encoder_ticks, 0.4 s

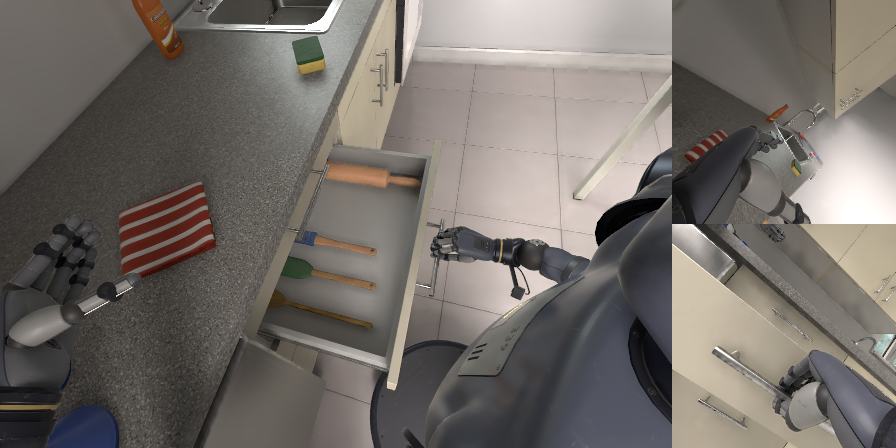R joints -36 15 7 96 -51 42 56, 327 -216 41, 59 38 -71, 59 40 70, 4, tips 16 36 123, 20 54 125, 4 55 125, -13 57 121, -28 53 109. L joints 23 22 37 125 86 -83 65, 457 278 564, 20 -98 1, -98 -20 -4, 96, tips 15 12 123, 21 -106 124, 4 -106 125, -13 -107 122, -28 -104 102. Torso joints 743. Camera 150 148 839, 47 -24 -85, -64 -76 -13
1633,2218,2127,3143,1471,2526,2680,4,16,36,123,20,54,125,4,55,125,-13,57,121,-28,53,109,2309,2300,2468,3473,3023,1098,2792,96,15,12,123,21,-106,124,4,-106,125,-13,-107,122,-28,-104,102,743

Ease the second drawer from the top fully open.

1543,2226,2202,3132,1537,2625,2633,0,19,64,109,19,34,116,5,45,120,-12,55,120,-27,50,108,2309,2300,2468,3475,3022,1098,2794,96,15,12,123,21,-106,124,4,-106,125,-13,-107,122,-28,-104,102,743
